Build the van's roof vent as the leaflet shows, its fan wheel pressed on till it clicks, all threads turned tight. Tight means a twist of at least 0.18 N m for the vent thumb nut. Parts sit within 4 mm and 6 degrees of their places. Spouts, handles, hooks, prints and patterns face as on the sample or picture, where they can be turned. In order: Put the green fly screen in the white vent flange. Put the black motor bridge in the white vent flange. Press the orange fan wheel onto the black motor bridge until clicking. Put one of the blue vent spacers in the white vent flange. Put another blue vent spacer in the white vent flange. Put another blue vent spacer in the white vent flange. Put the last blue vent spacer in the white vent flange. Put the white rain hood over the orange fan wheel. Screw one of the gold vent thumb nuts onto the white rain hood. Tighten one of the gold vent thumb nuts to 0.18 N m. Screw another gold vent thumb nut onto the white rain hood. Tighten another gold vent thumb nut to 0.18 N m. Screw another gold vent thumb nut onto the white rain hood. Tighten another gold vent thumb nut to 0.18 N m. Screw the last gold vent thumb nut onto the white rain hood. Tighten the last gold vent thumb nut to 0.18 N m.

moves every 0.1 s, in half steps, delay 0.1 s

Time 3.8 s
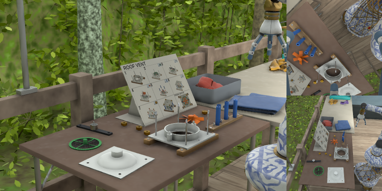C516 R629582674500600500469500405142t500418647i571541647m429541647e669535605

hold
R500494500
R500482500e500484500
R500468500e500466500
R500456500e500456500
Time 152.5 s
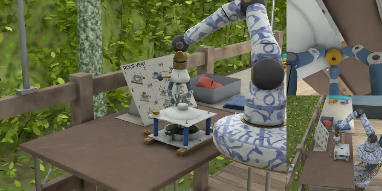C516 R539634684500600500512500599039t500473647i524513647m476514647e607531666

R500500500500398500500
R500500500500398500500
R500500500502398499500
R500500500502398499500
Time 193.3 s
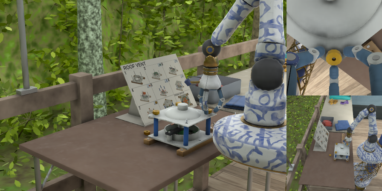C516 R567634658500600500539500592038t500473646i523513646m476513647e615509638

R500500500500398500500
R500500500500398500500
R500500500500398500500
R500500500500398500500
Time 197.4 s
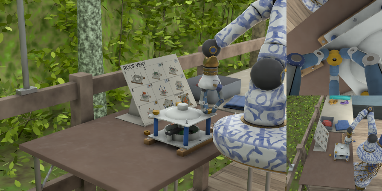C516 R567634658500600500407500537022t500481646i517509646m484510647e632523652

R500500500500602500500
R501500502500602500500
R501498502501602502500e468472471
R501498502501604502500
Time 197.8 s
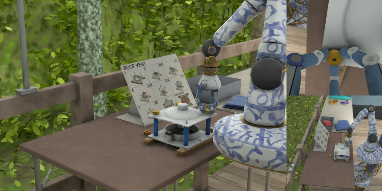C516 R567634658500600500460500591022t500481646i517509646m484509647e623514645

R500500500500602500500
R500500500500604500500
R500500500500604500500
R500500500500602500500
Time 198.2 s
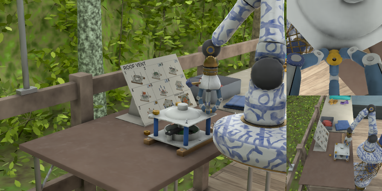C516 R567634658500600500536500593022t500481646i517509646m484509647e615509639

R501500502500602500500
R501500502501602502500
R501498502501602502500
R500500500500596500500
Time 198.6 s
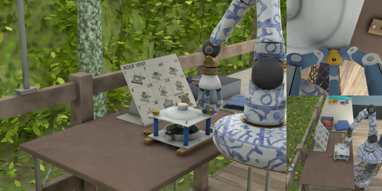C516 R567635658500600500591500541022t500481647i516509646m483509647e609506634

R500500500500558500500
R501498502500520500500
Rt500510496i489494494m512494494
Rt500511495i487493493m513493493
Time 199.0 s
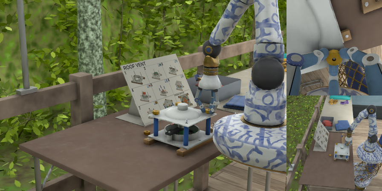C516 R567634658499600500600501495022t500481647i516509646m483509647e606505631

Rt500509496i490494495m511494495
R500500500t500503499i497498499m504498499
R500500500500496500500t500499500i501500500m499500500
R500500500500490500500t500499500i501501500m499500500
R500500500500484500500t500498500i502501500m499501500
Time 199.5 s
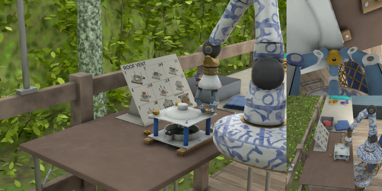C516 R567634658499600500600500496024t500480647i517509647m482509647e606505631

R500500500500464500500t500498500m499501500
R500500500500442500500t500495500i505502500m495504500
R500500500500420500500t500495500i505503500m494505499
R500500500502402499500m496503499
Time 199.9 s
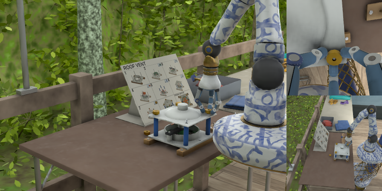C516 R567634658499600500597501523030t500477647i519511647m480510648e608506633

R500500500500394500500
R500500500499392498500m501500500
R501500502500392500500m501500500e532516525
R500500500500392500500
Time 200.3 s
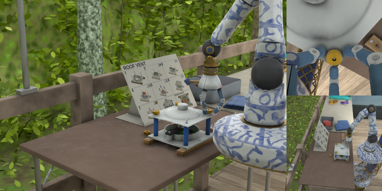C516 R567634658500600500553500585038t500473647i523513647m476513647e614508638

R500500500500392500500
R500500500500392500500
R500500500500392500500
R500500500499394498500
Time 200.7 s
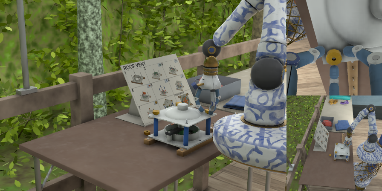C516 R567634658499600500474500596038t500473647i523513647m477514647e622513644

R500500500499394498500
R500500500500392500500e541544534
R500500500500392500500
R500500500500394500500
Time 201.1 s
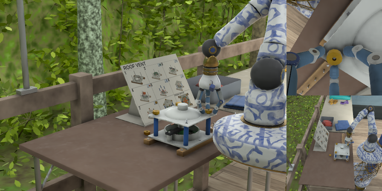C516 R567634658500600500411500546038t500473647i523513647m477514647e631522652

R499500498500392500500
R501500497500390500500e527544529
R500498500500392500500
R500500500502394499500e518544524
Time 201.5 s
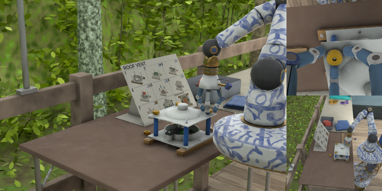C516 R567634658499600500406499467038t500473647i523513647m477514647e638531658

R500500500502394499500
R500500500499390498500
R500500500499392498500e512540521
R499500498500400500500
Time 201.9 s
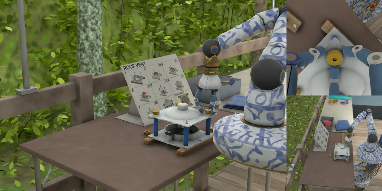C516 R567634658500600500460500409038t500473647i523513647m477514647e642540663

R500500500500438500500
hold
hold
R500500500500500500500
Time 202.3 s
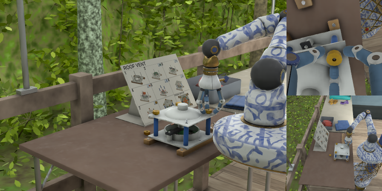C516 R567634658500600500507500400038t500473647i523513647m477514647e644545665

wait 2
Rt500504500i497499500m503499500
R500498500500502500500t500506500i495498500m504497500
R500498500500504500500t500506500m504497500
R500500500500504500500t500506500i495497500m504497500
